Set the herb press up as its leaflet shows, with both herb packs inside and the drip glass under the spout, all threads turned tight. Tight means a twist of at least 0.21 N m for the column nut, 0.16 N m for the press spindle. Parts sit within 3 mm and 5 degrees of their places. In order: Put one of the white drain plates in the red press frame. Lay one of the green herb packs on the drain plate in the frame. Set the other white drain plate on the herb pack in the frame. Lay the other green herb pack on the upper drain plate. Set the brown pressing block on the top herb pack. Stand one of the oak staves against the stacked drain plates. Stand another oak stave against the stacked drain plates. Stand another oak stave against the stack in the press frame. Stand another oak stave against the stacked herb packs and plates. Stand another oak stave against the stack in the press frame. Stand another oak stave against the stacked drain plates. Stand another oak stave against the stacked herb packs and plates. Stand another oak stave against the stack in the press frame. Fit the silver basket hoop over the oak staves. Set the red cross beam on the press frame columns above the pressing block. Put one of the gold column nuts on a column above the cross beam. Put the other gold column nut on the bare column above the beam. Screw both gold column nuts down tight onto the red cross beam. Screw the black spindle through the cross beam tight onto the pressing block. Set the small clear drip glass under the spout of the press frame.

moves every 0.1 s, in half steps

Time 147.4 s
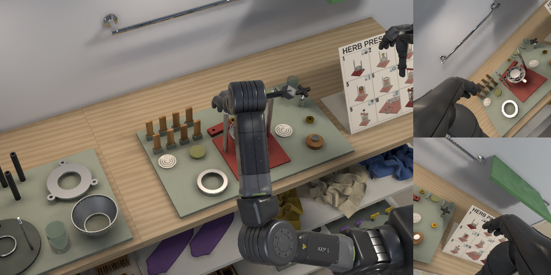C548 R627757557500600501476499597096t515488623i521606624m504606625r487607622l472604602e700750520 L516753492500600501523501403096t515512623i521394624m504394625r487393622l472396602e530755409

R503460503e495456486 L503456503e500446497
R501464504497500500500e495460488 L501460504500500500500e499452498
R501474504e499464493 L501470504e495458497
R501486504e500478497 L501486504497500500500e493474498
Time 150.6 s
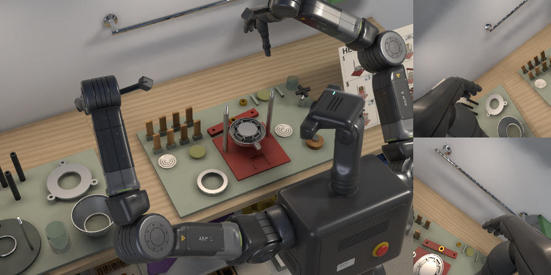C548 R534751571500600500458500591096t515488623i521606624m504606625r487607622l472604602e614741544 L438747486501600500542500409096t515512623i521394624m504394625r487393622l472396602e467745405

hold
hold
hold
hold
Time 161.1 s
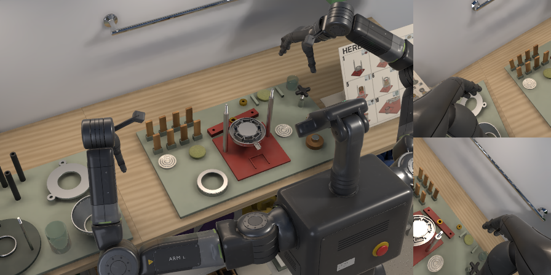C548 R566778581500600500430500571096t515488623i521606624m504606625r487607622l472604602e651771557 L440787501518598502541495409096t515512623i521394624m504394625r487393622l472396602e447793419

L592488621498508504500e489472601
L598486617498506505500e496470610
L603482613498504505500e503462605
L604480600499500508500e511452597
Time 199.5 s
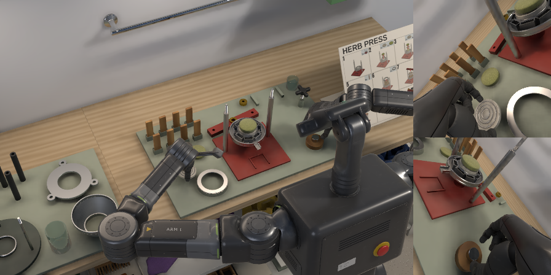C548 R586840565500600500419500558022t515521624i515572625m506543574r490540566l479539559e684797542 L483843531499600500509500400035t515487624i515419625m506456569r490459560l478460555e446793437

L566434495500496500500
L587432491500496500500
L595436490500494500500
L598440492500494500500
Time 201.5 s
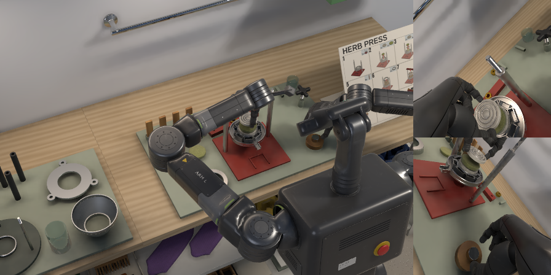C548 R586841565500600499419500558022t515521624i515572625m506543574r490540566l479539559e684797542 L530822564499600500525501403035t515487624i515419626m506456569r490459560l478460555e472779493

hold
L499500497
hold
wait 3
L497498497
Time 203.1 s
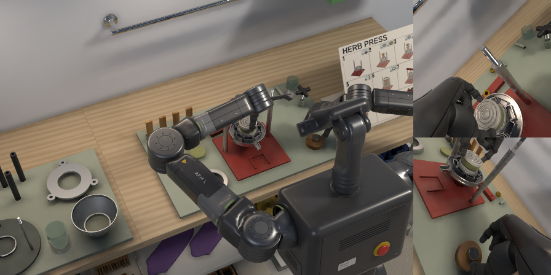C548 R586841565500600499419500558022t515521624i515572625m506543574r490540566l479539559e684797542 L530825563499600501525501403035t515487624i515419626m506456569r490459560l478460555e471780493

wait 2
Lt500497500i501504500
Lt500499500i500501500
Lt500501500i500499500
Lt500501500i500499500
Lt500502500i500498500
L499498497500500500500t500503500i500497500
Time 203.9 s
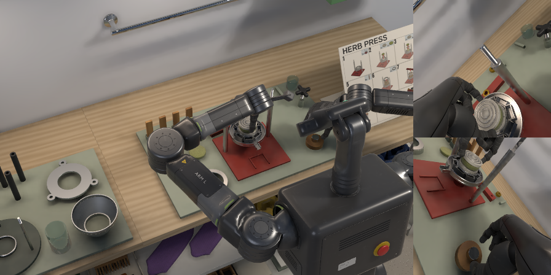C548 R586841565500600499419500558022t515521624i515572625m506543574r490540566l479539559e684797542 L530825563499600501525501403037t515489624i515417626m506456569r490459560l478460555e471780493

Lt500506500i500495500m500500501r500500501l500500501
Lt500505500m500500503r500500502l500501502
Lm500500504r500501504l501501503
Lm500500504r500501504l501501503
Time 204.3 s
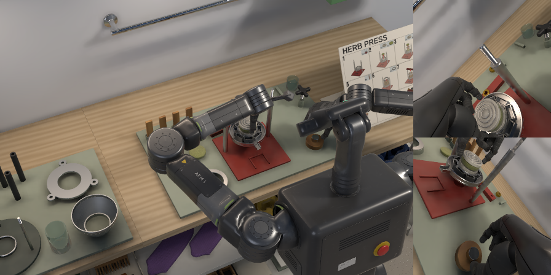C548 R586841565500600499418500558022t515521624i515572625m506543574r490540566l479539559e684797542 L530825563499600501525501403044t515494624i515413626m506456571r490459562l478460556e471780493

Lr500500502l500500502
Lr500500502l500500502
hold
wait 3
L498490499500502500500
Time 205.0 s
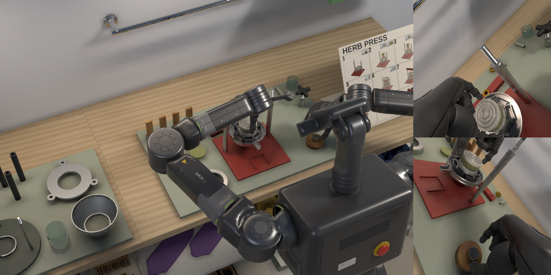C548 R586841565500600499419500558022t515521624i515572625m506543574r490540566l479539559e684797542 L530825563499600501525501403045t515495624i515412626m506456574r490460566l479461560e471780493

L497466501500508500500
L493440506500516500500
L479428526500530500500
L462434549500544500500
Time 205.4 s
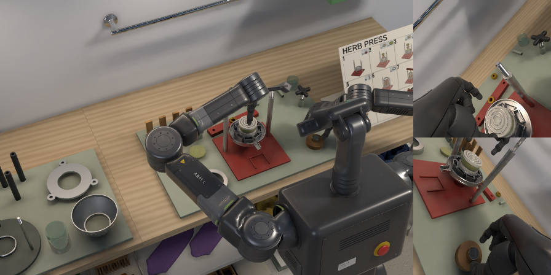C548 R586841564500600500419500558022t515521624i515572625m506543574r490540566l479539559e684797542 L528815567499600500511500401045t515495624i515412626m506456574r490460566l479461560e470777491

L444460574501558498500
L434490582501566498500
L423516573501570498500
L419528547502572501500
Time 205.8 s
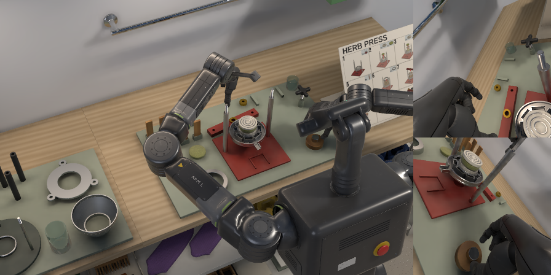C548 R586841565500600499419500558022t515521624i515572625m506543574r490540566l479539559e684797542 L515813581500600500468500405045t515495624i515412626m506456574r490460566l479461560e470782492

L420538503502572501500e485546489
L424540463503572499500e472544474
L432538432503572499500e465542462
L441538418500572500500e467540461
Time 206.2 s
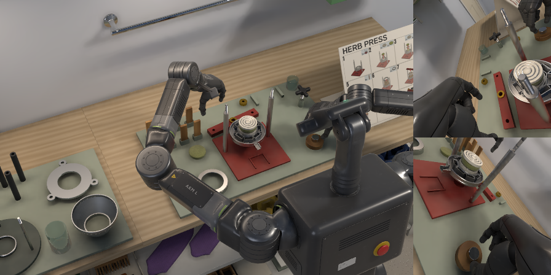C548 R586841565500600499418500558022t515521624i515572625m506543574r490540566l479539559e684797542 L502820576500600500432501427045t515494624i515412626m506456574r490460566l479461560e465790487

L448542411500574500500e473538463
L451554410500574500500e476538465
L456572414500572500500
L462586425497564501500
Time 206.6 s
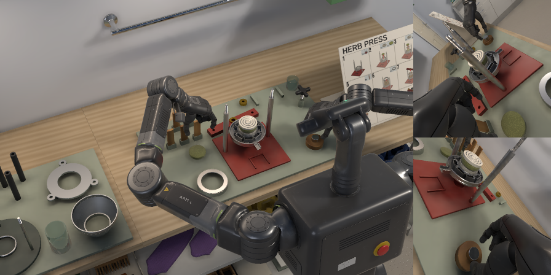C548 R586841565500600499419500558022t515521624i515572625m506543574r490540566l479539559e684797541 L493830560501600501406501467045t515494624i515412626m506456574r490460566l479461560e460798480

L476584452497550501500
L489566475497532501500
L499536493
hold
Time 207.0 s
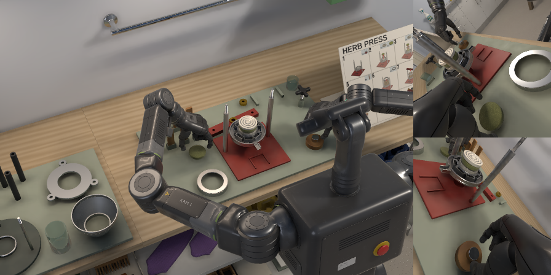C548 R586841565500600499419500558022t515521624i515572625m506543574r490540566l479539559e684797541 L489844554501600500400501491045t515494624i515412626m506456574r490460566l479461560e460804479

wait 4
L501498498
hold
hold
L504512502t500496500i500504500
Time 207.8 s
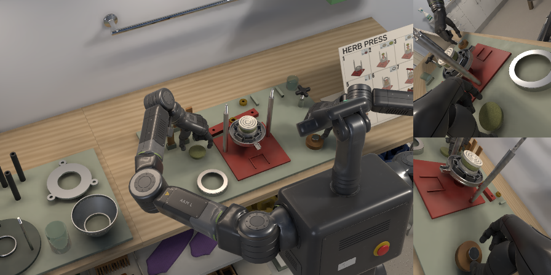C548 R586841565500600499419500558022t515521624i515572625m506543574r490540566l479539559e684797541 L489844554500600500400500491045t515494624i515412626m506456574r490460566l479461560e461804479

L505526502502502501500
L504532502t500496500i500504500
L501522498t500496500i500504500
L501512498t500496500i500504500
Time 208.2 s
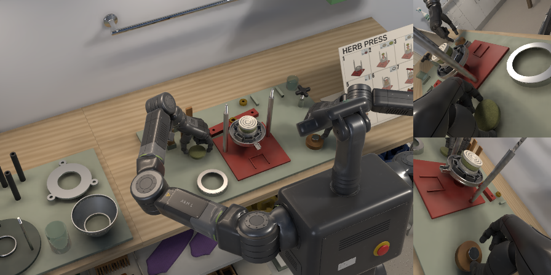C548 R586841565500600499419500558022t515521624i515572625m506543574r490540566l479539559e684797541 L490850554500600500400500492037t515489624i515418626m506456574r490460566l479461560e461807480

Lt500496500i500505500
Lt500497500i500505500
Lt500501500i500501500
Lt501497500i501504500m500500499r500500499l500500499
Lt500496500m500500497r500500497l500500497
Lt500495500
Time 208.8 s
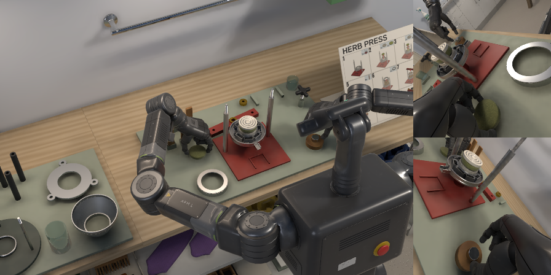C548 R586841565500600499419500558022t515521624i515572625m506543574r490540566l479539559e684797541 L490850554500600500400500492035t515488625i515420626m506456572r490460564l478461558e461807480

Li500505500m500500497r500500497l501500497
Li500505499m500500497r500499498l501499498
hold
Lr499499499
L499494497
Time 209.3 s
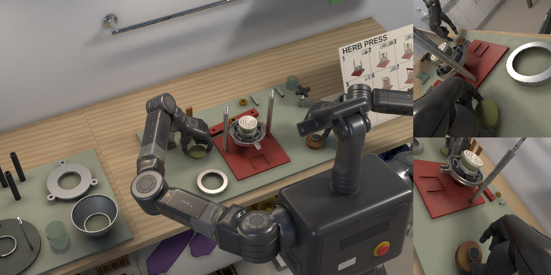C548 R586841565500600499418500558022t515521624i515572625m506543574r490540566l479539559e684797541 L490850554500600500400500492034t515487625i515421625m506456568r490459562l479460555e461807480

L499488497
L499476497501496498500
L501462498501490498500e491480496
L505442504500478500500
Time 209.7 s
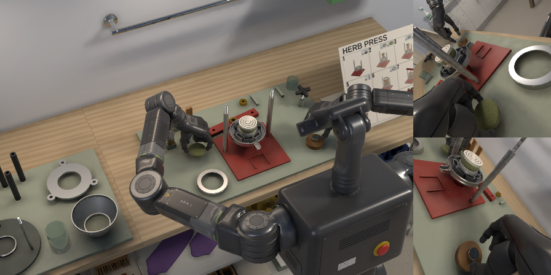C548 R586841565500600499418500558022t515521624i515572625m506543574r490540566l479539559e684797541 L490846554501600500401501489034t515488625i515421625m506456568r490459561l479460555e460805479

L510416511500464500500
L522400523500448500500
L536396536500436500500
L551410552500430500500e505450513
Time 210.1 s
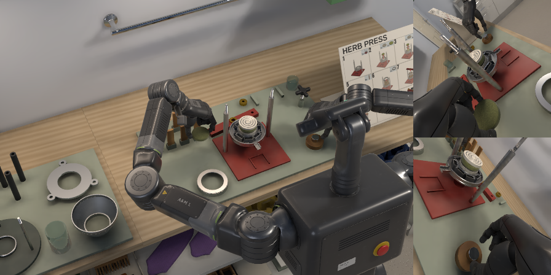C548 R586841564500600500419500558022t515521624i515572625m506543574r490540566l479539559e684797541 L494829559500600500409500458034t515488625i515421625m506456568r490459561l479460555e458798478

L560428560500430500500
L568442564501428498500
L575450563501428498500
L579454545502430501500
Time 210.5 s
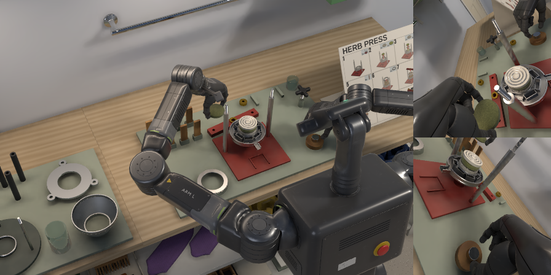C548 R586841565500600499418500558022t515521624i515572625m506543574r490540566l479539559e684797542 L506817571500600500439500421034t515488625i515421625m506456568r490459561l479460555e462789484

L585454521502432501500
L584462490502436501500e524444520
L580472460500438500500
L568498443500444500500
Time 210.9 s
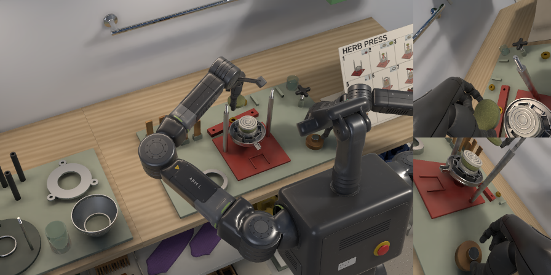C548 R586841565500600499418500558022t515521624i515572625m506543574r490540566l479539559e684797541 L521811573499600500473500404034t515488625i515421625m506456568r490459561l479460555e467778488

L552528449501452498500
L532552464501462498500
L515556481500472500500
L506544492498482499500
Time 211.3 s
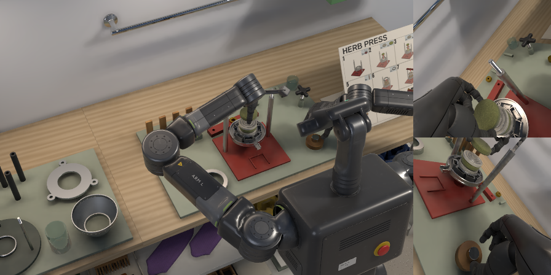C548 R586841565500600499418500558022t515521624i515572625m506543574r490540566l479539559e684797542 L530818564500600501505501400034t515488625i515421625m506456568r490459561l479460555e469778490

L502522496
hold
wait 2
L499498497
L497498497
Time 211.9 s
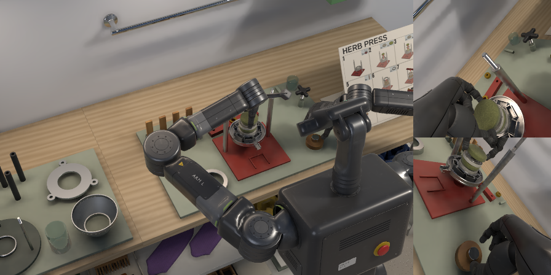C548 R586841565500600500418500558022t515521624i515572625m506543574r490540566l479539559e684797542 L530821564500600500508500400034t515488625i515421625m506456568r490459561l479460555e469780491

L497500497
hold
hold
hold
L498496495
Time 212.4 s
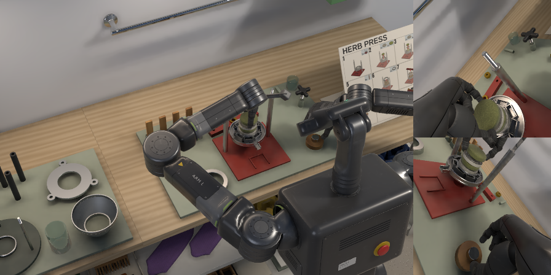C548 R586841565500600499419500558022t515521624i515572625m506543574r490540566l479539559e684797542 L530821564500600500508500400034t515488625i515421625m506456568r490459561l479460555e469780491

L496496494
L496500494
L497506497
L499510497e500498500
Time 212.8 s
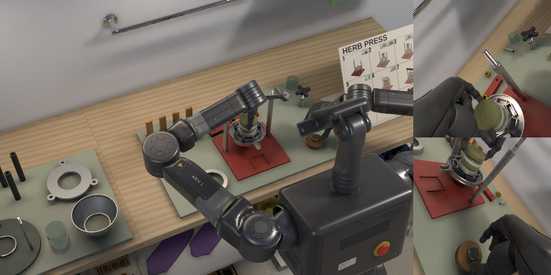C548 R586841565500600499419500558022t515521624i515572625m506543574r490540566l479539559e684797542 L530822563500600500508500400034t515488625i515421625m506456568r490459561l479460555e469780490

L499508497
L499504497
L499498497502500501500
hold
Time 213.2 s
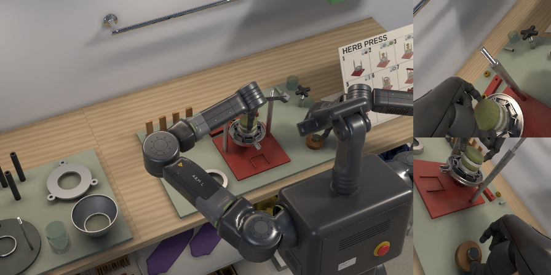C548 R586841565500600500419500558022t515521624i515572625m506543574r490540566l479539559e684797542 L530823563500600500508500400034t515488625i515421625m506456568r490459561l479460555e468780490

hold
hold
R500510496t500506500i499496500 Lt500498500i500502500
R499520493 Lt500499500i500500501
R501524494i500495500 Lt500501500i500499500
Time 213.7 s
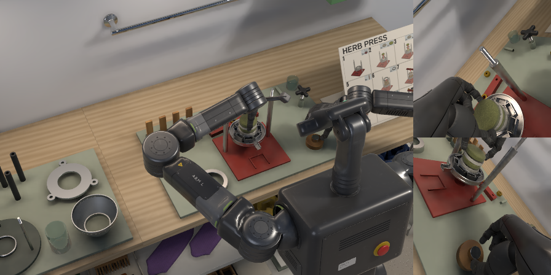C548 R586843564500600499419500558016t515525625i515570625m506543574r490540566l479539559e684798541 L530823563500600500508500400035t515488625i515420625m506456568r490459561l479460555e468780490

R500516496t500505500i500495500 Lt500502500i500499500
R499510497t500504500i500495500 Lt500503500i500498499
Rt500504500i500495500 Lt500503500i500497500
Rt500499500i500495500 Lt500503500i500495500m500500502r500500501l500500501
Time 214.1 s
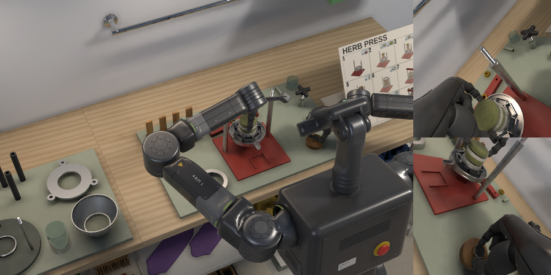C548 R586845564500600499419500558011t515529625i515566626m506543574r490540566l479539559e685799541 L530823563500600500508500400038t515490625i515418625m506456568r490459561l479460555e468780490

Rt500502499i500498499 L498492499m500500504r500500502l500500502
Rt501506498i501494498m500500499r500500499 L498472499m500500504r500501503l500501503
Rt501511497i501491497m500500497r500500497l500500497 L496450505500504500500m500500503r500500502
Ri501492498l501500497 L478444523500514500500m500500502r500500502l500501502
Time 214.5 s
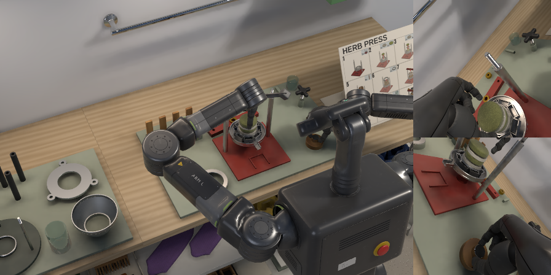C548 R586845564500600499419500558009t515529624i515564625m506543573r490540565l479539558e685799541 L530819564500600500508500400043t515493625i515414625m506456573r490460564l478461558e469778490

Rm500500497r500500497 L456452548500524500500r500500502
Rm500500497r500500497l501501498 L430472576500534500500m500500501
Rm500500497r500500497l500500498 L415492591500544500500
L397508581500550500500
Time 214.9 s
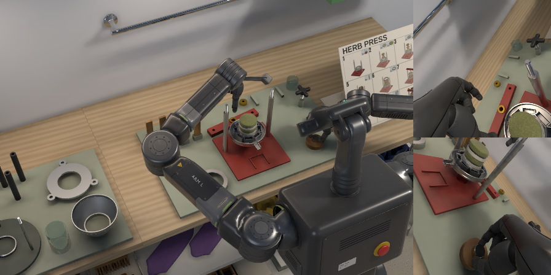C548 R586845564500600500419500558009t515530624i515564625m506543569r490540561l479540555e685799541 L518813577499600499486499401043t515493625i515414625m506456574r490460566l478461559e469780490

Rm500500497r500500497l500500498 L386514558503556499500
L374518515503558499500e483534488
L369522478503560499500e474532475
Rm500500497r500501498l500501498 L371520446502562501500e467528465
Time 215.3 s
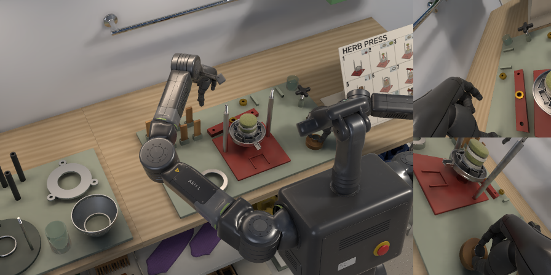C548 R586845564500600499418500558009t515530624i515564625m506543567r491540559l479540553e685799541 L498816583500600499455499411043t515493625i515414625m506456574r490460566l478461559e467786489

L379520427502562501500e470526464
L388520418502558501500e472520465
Rm500501498r499501499l500501499 L392520413500554500500e478514472
R501498498 L396524415499550502500e483510475
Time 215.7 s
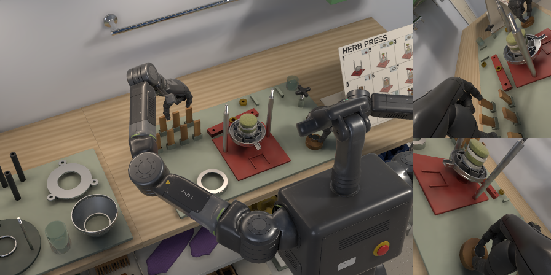C548 R586845564500600500419500558009t515530624i515564625m507544564r490541557l478541551e685799541 L472820568500600501421501438043t515493625i515414625m506456574r490460566l478461559e461791481

L406526422499542502500e487508481
Rm500501500r500502499 L432528443499530502500e492506490
L457528463497518501500
L483518484
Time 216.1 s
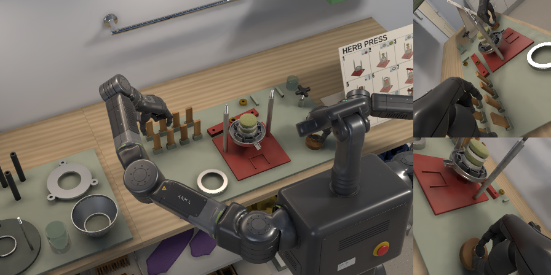C548 R586845564500600500419500558009t515530624i515564625m507545563r490542556l478542551e685799541 L459825557500600501410501456043t515493625i515414625m506456574r490460566l478461559e458792478

hold
hold
L502498496500500500500
hold
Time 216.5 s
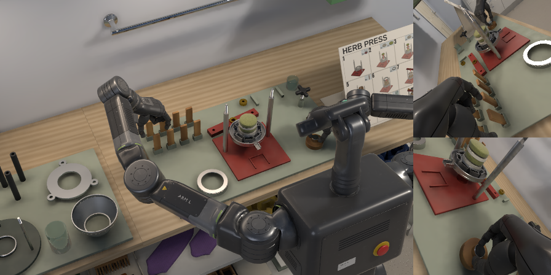C548 R586845564500600500419500558010t515530624i515564625m507545563r490543556l478542551e685799541 L457827556500600500409500458043t515493625i515414625m506456574r490460566l478461559e458793478

L501498498
R501494498 Lt500496500i500506500
R501488498 Lt500490500i500512500
R497480497 Lt500490500i500512500
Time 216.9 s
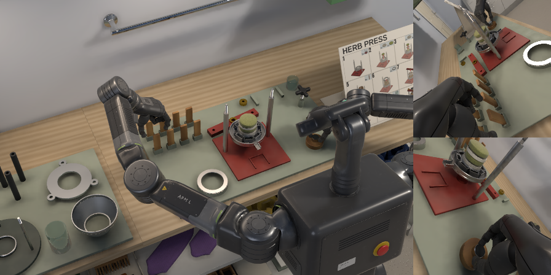C548 R586845564500600499419500558010t515530624i515564625m507545563r490543556l478542551e685798541 L457827556500600500409500458036t515489625i515420625m506456574r490460566l478461559e458793478

R490472493 Lt500490500i500511500
R474462486 Lt500491500i500505500
R454452475 Lt500501500i500501500
R430442461e429486555 Lt501497499i501506499m500500499r500500499
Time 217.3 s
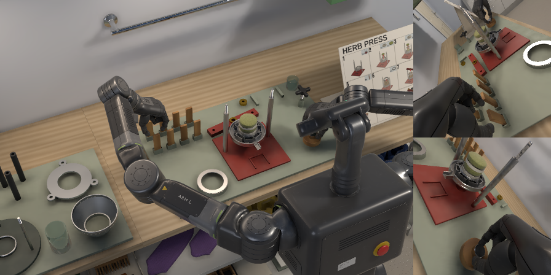C548 R583839562500600500419500558010t515530624i515564625m507545563r490543556l478542551e680798545 L457827556500600500409500458021t515478625i515429625m506457574r490460566l478461559e458793478

R412434451e399478566 Lt500498500i500502500m500500501r501500500
R401428448e379470568 Lt500496500i500502500m500500501r501500500
R394426447e366464562 Lt500493499i500505499m500500498r500500498l501500498
R391426459e363458550 Lt500499500i500501500m500499500r499500500l501500500
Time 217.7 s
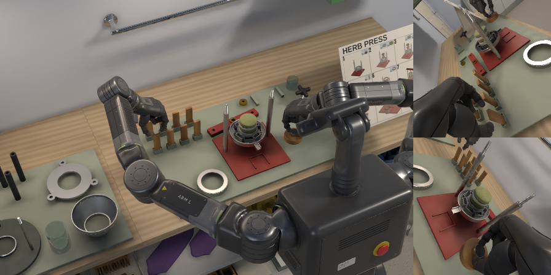C548 R565827554500600500419500558010t515530624i515564625m507545563r490543556l478542551e659792558 L457827556500600500409500458018t515477625i515431625m506457574r491460566l478461559e458793478

R392426473e368454534 Li500499500
R394428500 Lm500500502
R400430531 Lr500500501l500500501
R413448557
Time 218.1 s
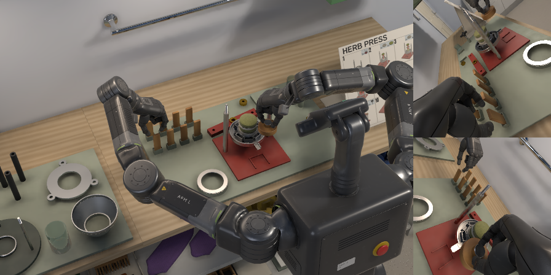C548 R542812552500600499419501558010t515530624i515564625m507545563r490543556l478542551e635784562 L457827556500600500409500458017t515476624i515431625m506456575r490460566l479461559e458793478

R427470568
R448498560
R474522537
R493528516
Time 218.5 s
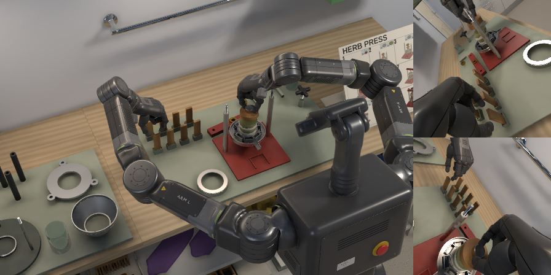C548 R530810562500600499418501558009t515530624i515564625m507545563r490543556l478542551e625783562 L457827556500600500409500458017t515476625i515431625m506457575r490460566l479461560e458793478

hold
hold
hold
R503500499
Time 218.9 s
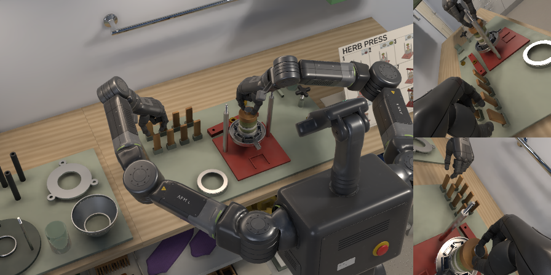C548 R530812563500600500419500558009t515530624i515564625m507545563r490543556l478542551e626785562 L457827556500600500409500458017t515476625i515431625m506457575r490460566l479461560e458793478

hold
hold
R504498500 L505496498
L507496499
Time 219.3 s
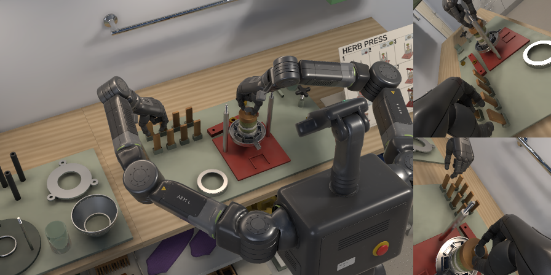C548 R530812563500600500419500558009t515530624i515564625m507545563r490543556l478542551e626785563 L457827556500600500409500458017t515476625i515431625m506457575r490460566l479461560e458793478

R504498500
hold
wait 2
R503502499
R503506499
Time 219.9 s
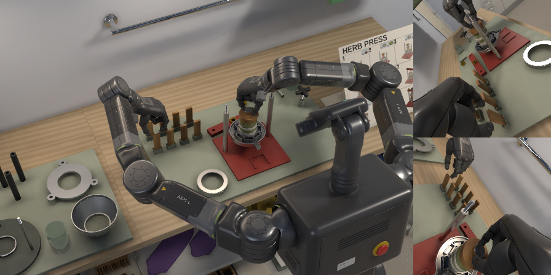C548 R530813563500600500418500558009t515530624i515564625m507545563r490543556l478542551e626785563 L458827556500600500409500458017t515476625i515431625m506457575r490460566l479461560e458793478

R504510500
R504508500
hold
hold
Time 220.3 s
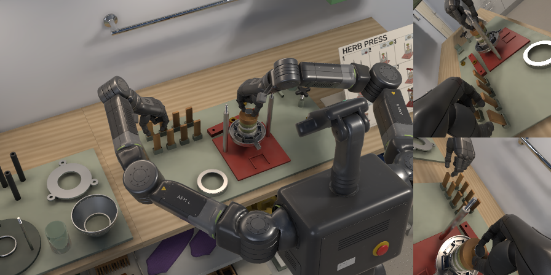C548 R530814564500600500418500558009t515530624i515564625m507545563r490543556l478542551e626786563 L458827556500600500409500458017t515476625i515431625m506457575r490460566l479461560e458793478

Rt500506499i501493498 L503510499t500496500i500501500
Rt500502500i500498500 L504524502t500494500i500503500
Rt500499500i500501500 L504528500
Rt500499500i500502500 L504520500t500495500i500503500
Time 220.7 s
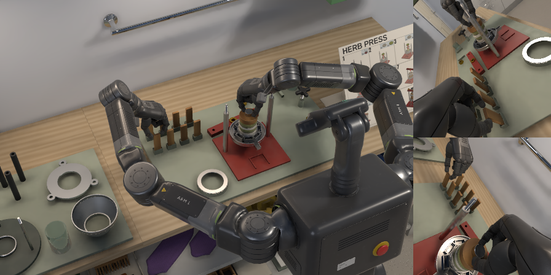C548 R530814564500600500419500558011t515529624i515565625m507545563r490543556l478542551e626786563 L458831556500600500409500458011t515470625i516433625m506457575r490460566l479461560e458795478

Rt500498500i500502500 L503510499t500496500i500504500
Rt500498500i500503500 Lt500495500
R503498499t500494500i500506500m500499502r500499501l500499501 Lt500498499i500501500
R503492499t500488500i500512500m500499505r500499502 Lt500494498i500505499m500500498r500500498l500500498
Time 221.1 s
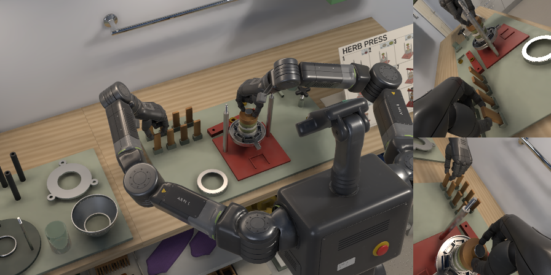C548 R530814564500600500419500558017t515525624i515569625m507545564r490542556l478541551e626786563 L458833556500600500409500458008t515468625i515434626m506457575r490460566l479461560e458796478

R505468498t500487500i500512500m500500506r500498506l501498505e501476498 Lt501494498i501506498m500500497r500500497l501500497
R511438501t500493500i500507500m500500506r500499504l501499504 Lt501493498i501508498m500500497
R541410507t500499500i500501500m500500506 Lm500500497r500500497l501499497
R575402514t500502500i500498500m500499505r500498503l500500502 Lt500493498m500500497r500500497
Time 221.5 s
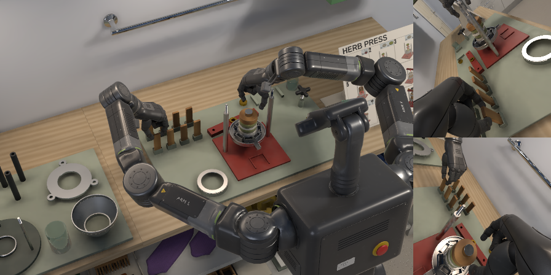C548 R535802564500600500419500558030t515516624i515578625m507544572r490541561l479540555e628781562 L458833556500600500409500458007t515468624i516435625m506456571r490460562l479461556e458796478

R609408521r500498503 Lm500500497l500500498
R627424525i500498500r500499503l500500502 Lm500500497r500500497l500500498
R637438527r500500502l500500502
R641450527e611498474 Lm500500497r500499498l500499498
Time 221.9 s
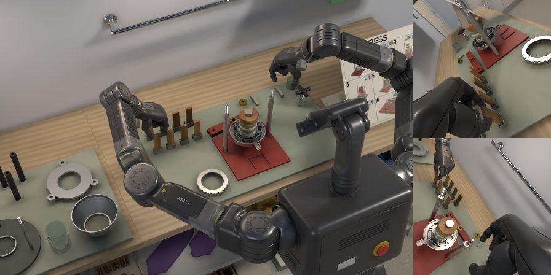C548 R559788570499600500419500558027t515517624i515576625m507543574r490539565l478539558e646777560 L458833556500600500409500458007t515467624i516435625m507456567r490460559l479460554e458796478

R645456529r500501501l500500502e612500465
R643464528r500501501
R639474528 Lm500499498r500499499l500499499
R629488526
